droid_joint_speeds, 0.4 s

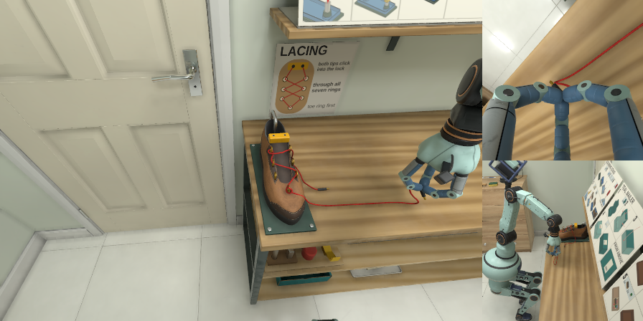R joints 34 2 100 2 68 -51, 357 -242 899, -8 -7 -99, 96 28 -10, 2, tips 0 -8 132, 8 4 133, -9 4 133. Torso joints 60. Base. Head -5 46. Camera 92 203 1305, 70 -6 -72, -8 -100 0

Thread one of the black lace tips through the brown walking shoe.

[-0.08, -0.16, 0.08, 0.25, 0.17, 1.04, 1.00, 0.000, 0.000, 0.000, 0.000, 0.000, 0.000, 0.000, 0.000, 0.000, 0.000, 0.000, 0.000, 0.000, 0.00, 0.00]
